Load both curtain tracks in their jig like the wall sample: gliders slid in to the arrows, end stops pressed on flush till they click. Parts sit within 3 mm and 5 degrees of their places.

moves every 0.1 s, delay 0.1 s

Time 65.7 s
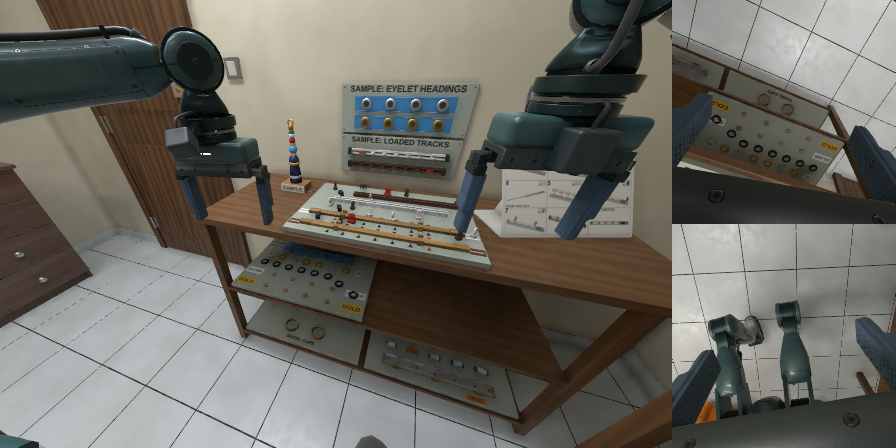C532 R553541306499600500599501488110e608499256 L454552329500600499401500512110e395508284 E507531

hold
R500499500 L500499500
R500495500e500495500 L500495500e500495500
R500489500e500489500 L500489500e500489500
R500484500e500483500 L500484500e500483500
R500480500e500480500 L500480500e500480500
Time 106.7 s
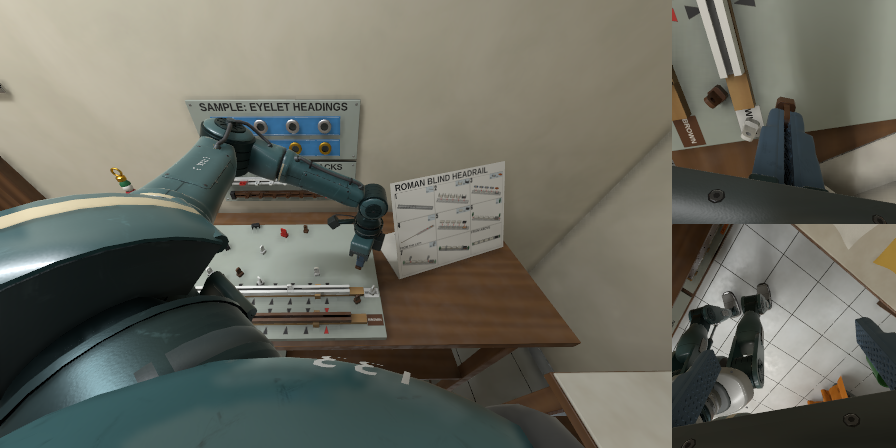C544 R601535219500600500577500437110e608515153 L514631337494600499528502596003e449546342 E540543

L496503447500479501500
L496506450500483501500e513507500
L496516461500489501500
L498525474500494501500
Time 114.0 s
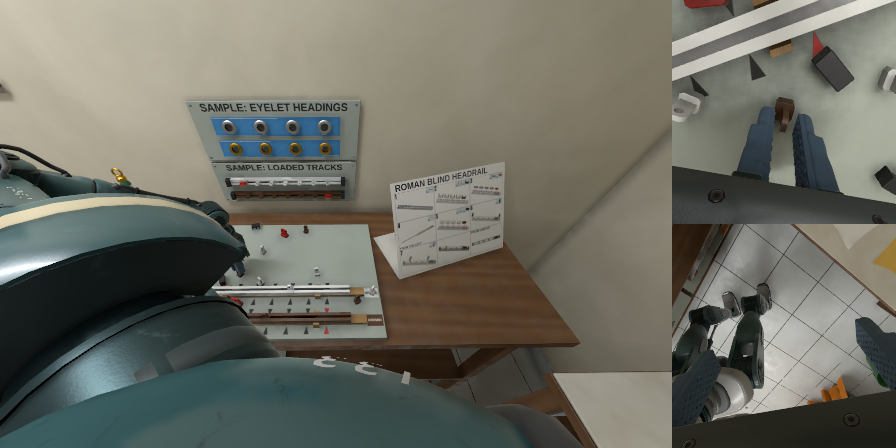C544 R601535219500600500577500437110e608515153 L423645346500600500414500551013e390539302 E540543

hold
hold
hold
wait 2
L500489500
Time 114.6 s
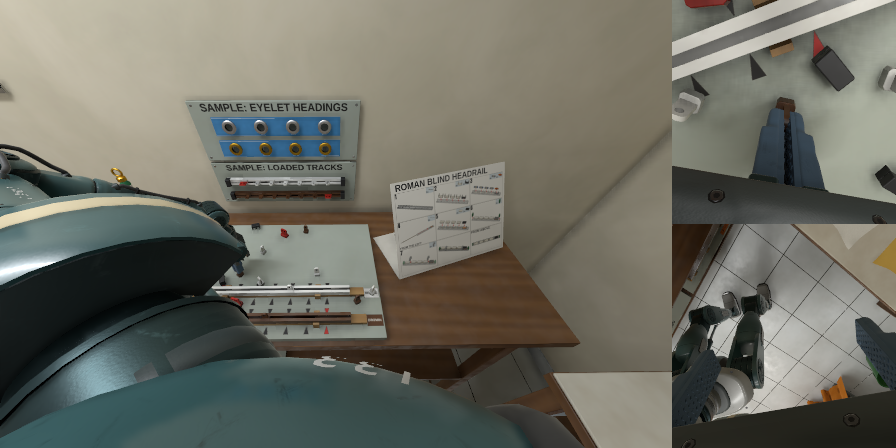C544 R601535219500600500577500437110e608515153 L423645346500600500414500551003e390539302 E540543

L498477498500502500500e491497483
L490468487500510500500e485492467
L481467475500519499500e483488455
L473478466500527499500e485485451
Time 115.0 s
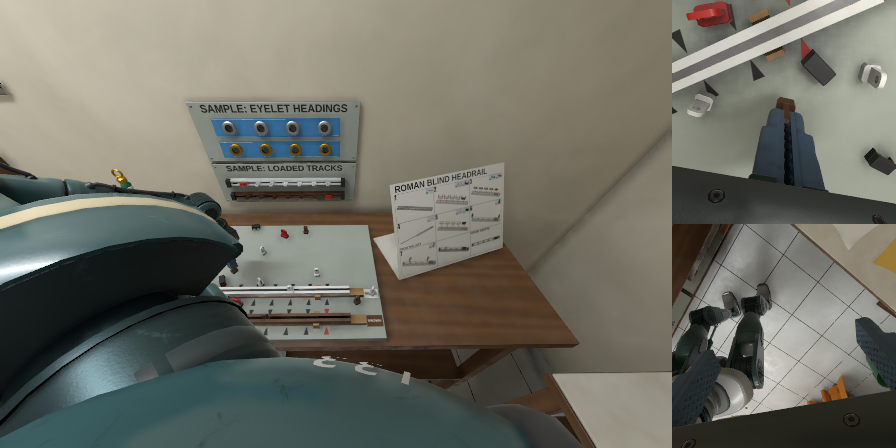C544 R601536219500600500577500437110e608515153 L420633341501600500422501563003e384536289 E540543

L469491462500532498500e489484452
L467499460500535498500e494485457
L467501459501536498500e497484457
L467502458501535498500e500484459
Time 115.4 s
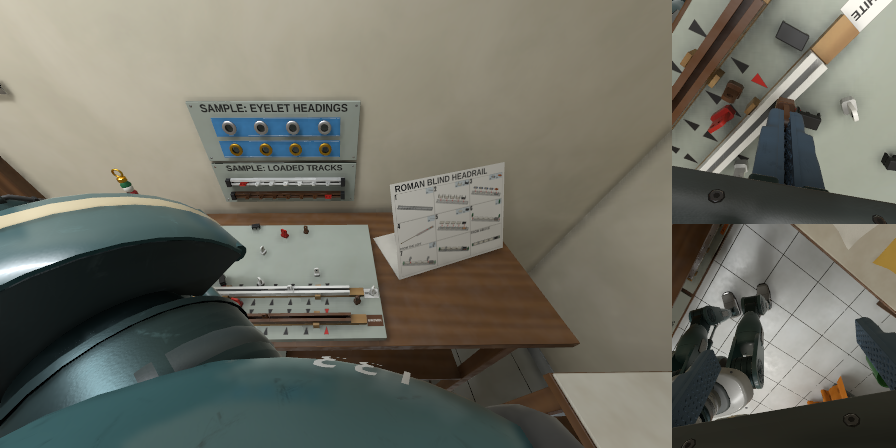C544 R601536219500600500577500437110e608515153 L408631326503600500455502589003e382531275 E540543

L468504459501532498500e503482468
L473514466501524499500e504483490
L480524475501515499500e502489508
L489526487500507500500e500500517
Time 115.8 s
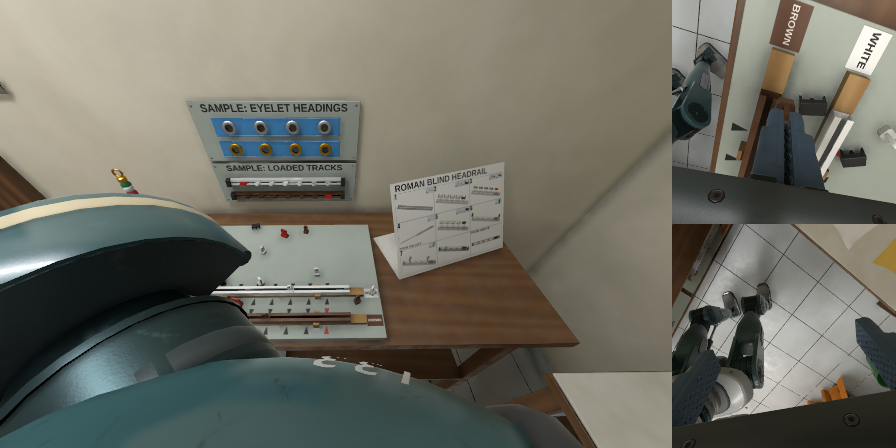C543 R601536219500600500577500437110e608515153 L395637310507600500495500600003e382523264 E540543

L496520496
L500511500
hold
hold
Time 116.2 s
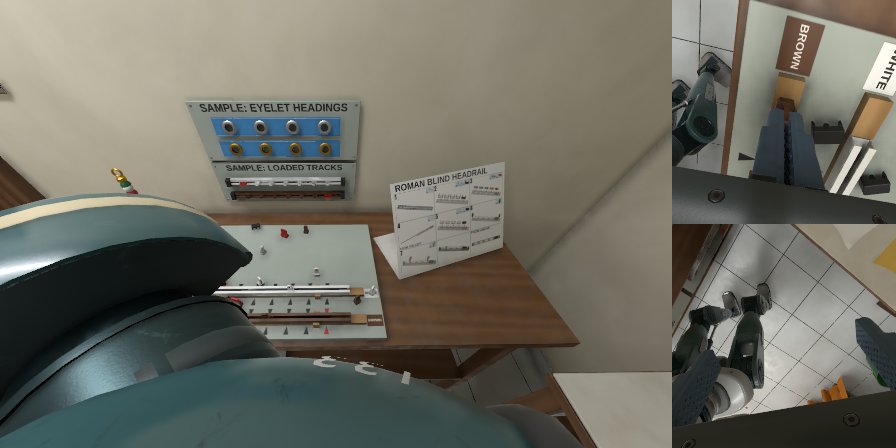C544 R601536219500600500577500437110e608515153 L394642308506600500497500600003e382524268 E540543

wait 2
L502500500
L504500500
L506500500
L506500500
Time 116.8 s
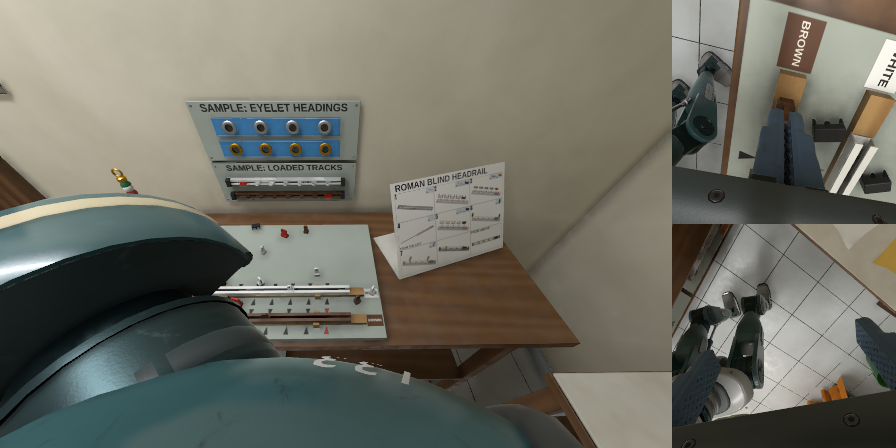C544 R601536219500600500577500437110e608515153 L396642308506600500497500600003e382524268 E540543

L506500500
L505500501
L503500501
hold
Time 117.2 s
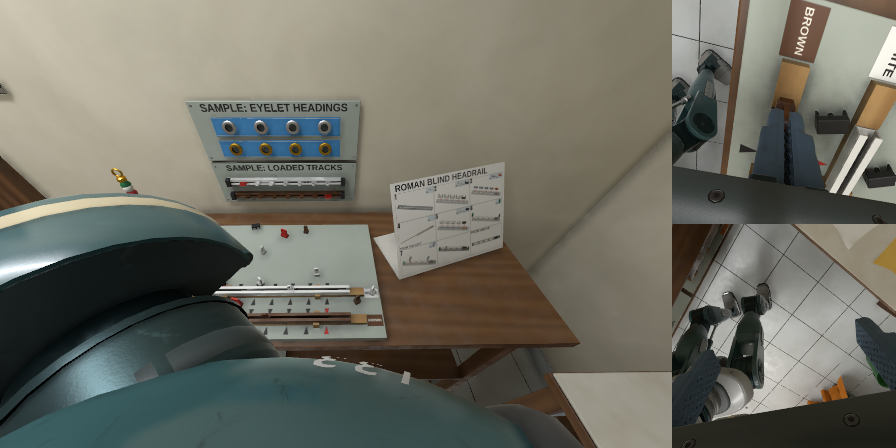C544 R601535219500600500577500437110e608515153 L397642309506600500497500600003e382524269 E540543

hold
L507500500
L515500500500500501500
L527500500500500503500e500505509
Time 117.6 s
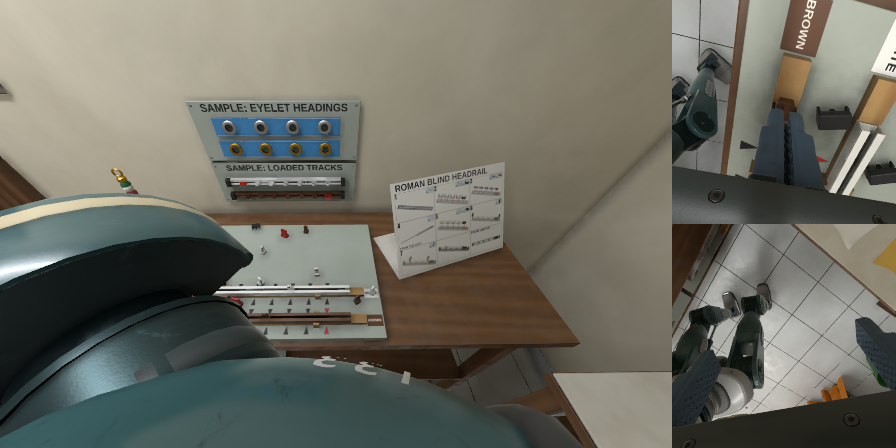C544 R601535219500600500577500437110e608515153 L401642309505600500497500600003e382524270 E540543

L536500500500500503500e499508510
L544500501501500503500e498515511
L547500500e499520514
L548500501e500521519
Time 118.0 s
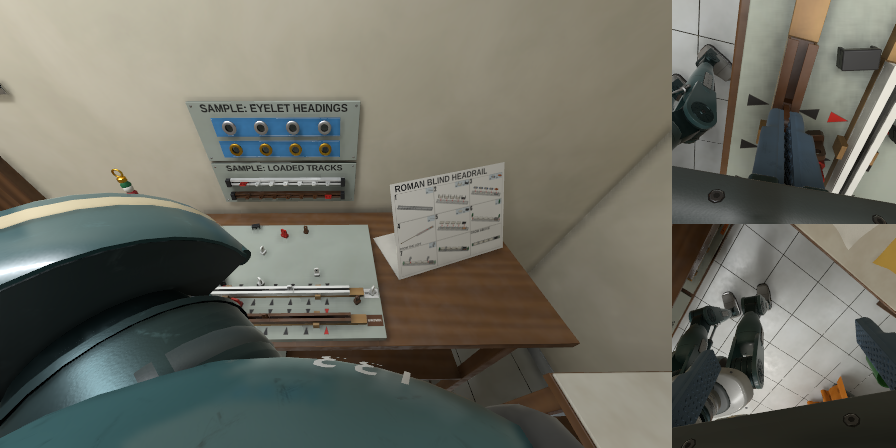C544 R601536219500600500577500437110e608515153 L418642309501600500497500600003e382530275 E540543

L547500501e504516531
L542500501e508509539
L535500500e511504540
L525500500e509503529
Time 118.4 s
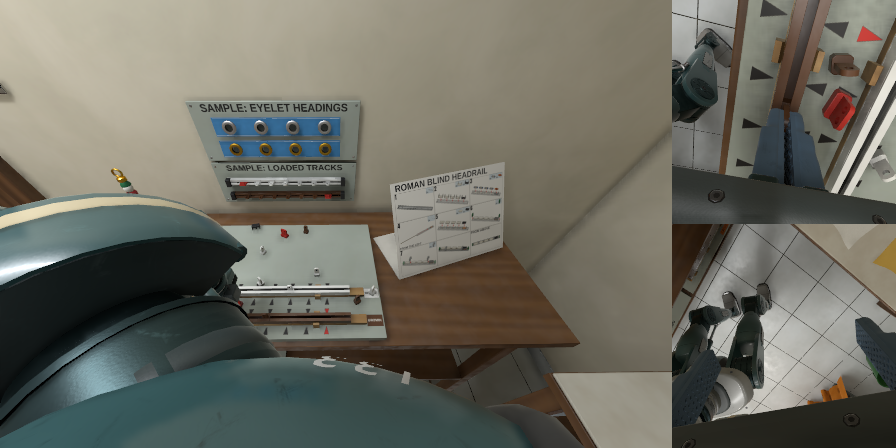C544 R601536219500600500577500437110e608515153 L436642309501600500497500600003e384535289 E540543

L517500499e508504520
L509500500
hold
hold
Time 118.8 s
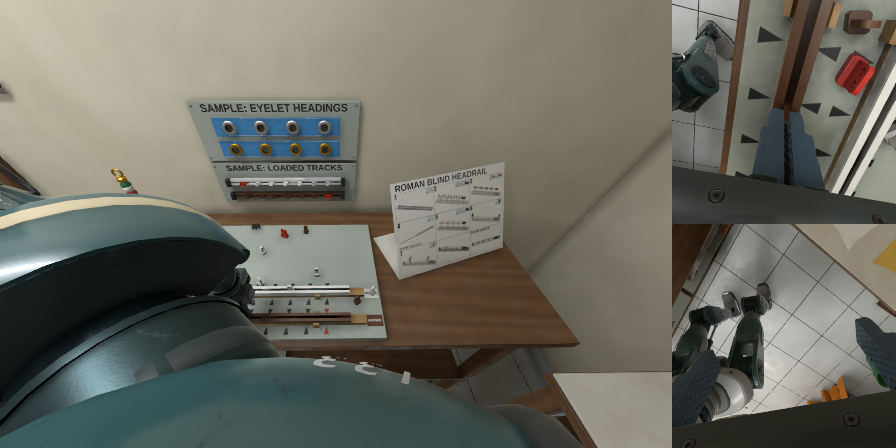C544 R601536219500600500577500437110e608515153 L440642309501600500497500600003e386536295 E540543

hold
L500500500500500500511
hold
hold
hold
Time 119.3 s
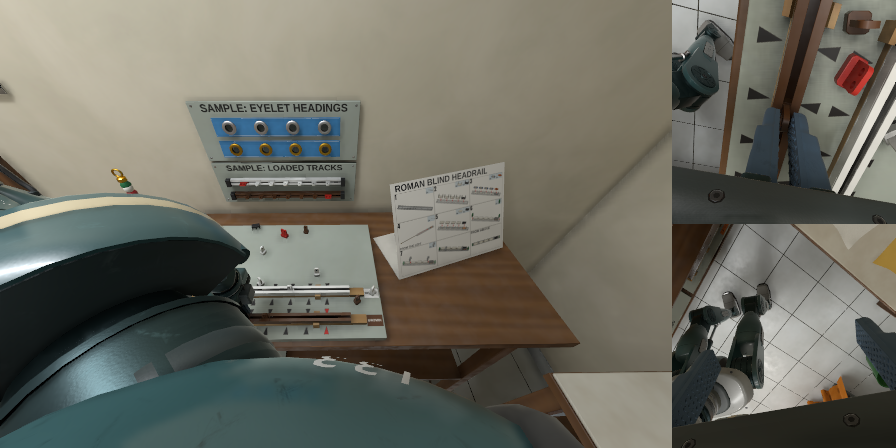C544 R601536219500600500577500437110e608515153 L440642309501600500497500600014e386536295 E540543

hold
hold
L500490502
L499481508500498500503
L497482527500490500500
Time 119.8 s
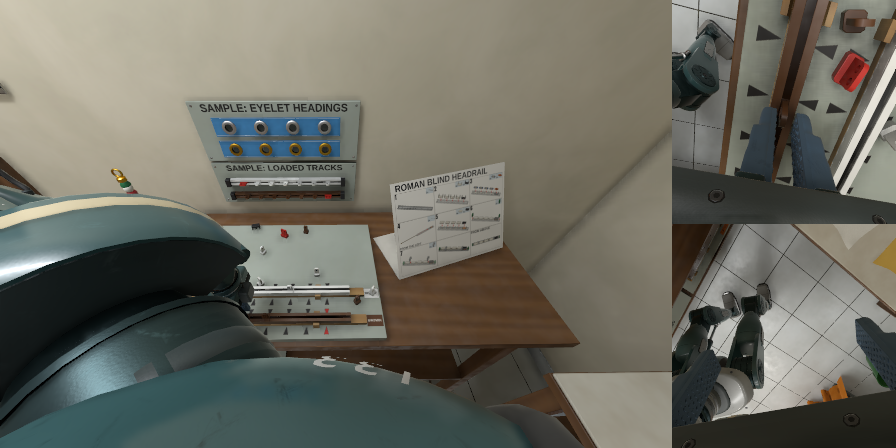C544 R601536219500600500577500437110e608515153 L440638311501600500496500600017e385534292 E540543

L497490545500482500500
L497496554500474500500
L497498553499468500500e507513518
L497499552500465500500e509513520
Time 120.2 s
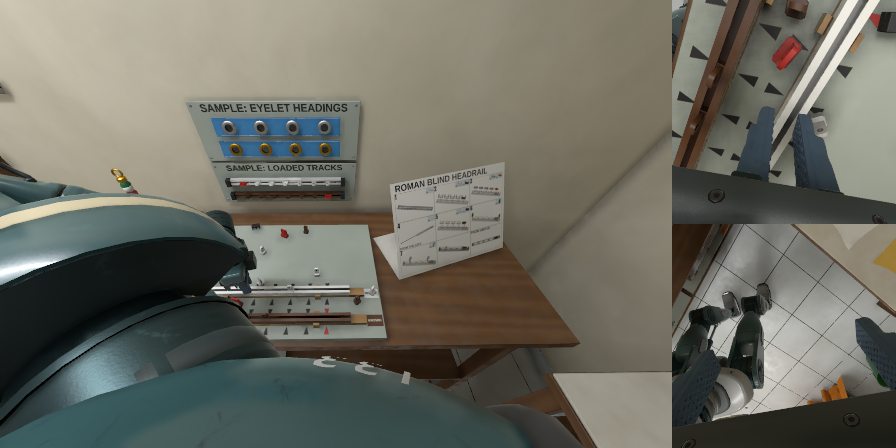C544 R601536219500600500577500437110e608515153 L438635331501600500461501592017e387537296 E540543

L497500551500465501500e510511523
L497500551500465501500
L497500551500466500500
L496502550500470500500
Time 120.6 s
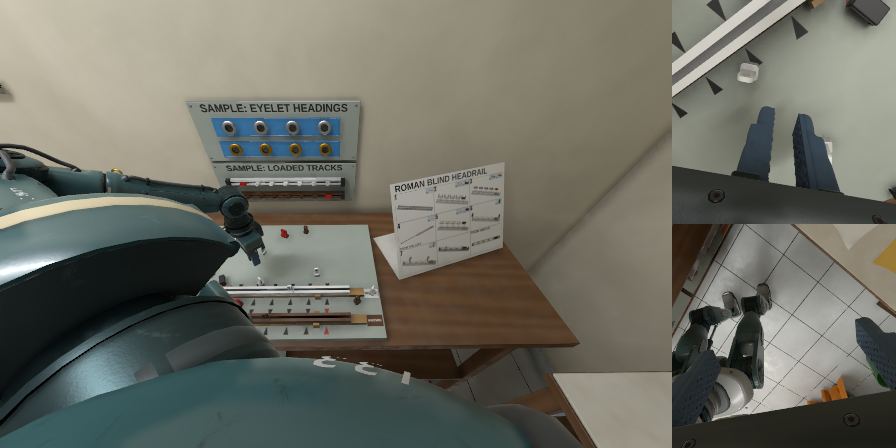C544 R601536219500600500577500437110e608515153 L437635353500600499421500561017e392541307 E540543

L497505548500476500500
L498509536501486500500
L499511521501494500500
L498508508
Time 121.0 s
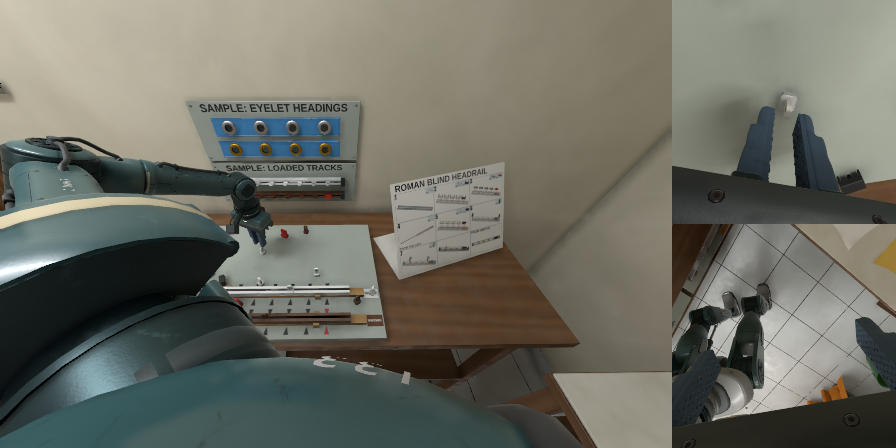C544 R601536219500600500577500437110e608515153 L436639368500600499408501540017e399543316 E540543

hold
hold
hold
L500507499500501500500
